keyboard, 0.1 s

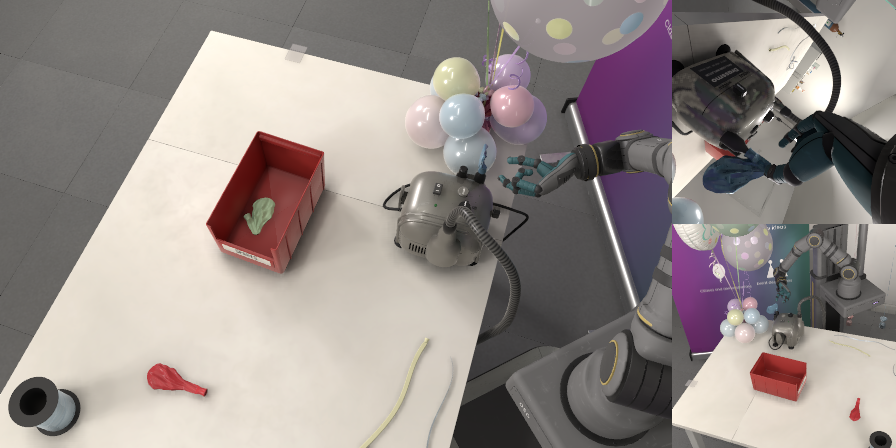R 284 995 616, -85 20 48, -49 0 -87, 18, tips 12 18 104, 13 60 105, 5 37 62. Camera 1184, -3 89 46, 100 3 0

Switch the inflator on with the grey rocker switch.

> a3 r6 s3 k1 e1 l4
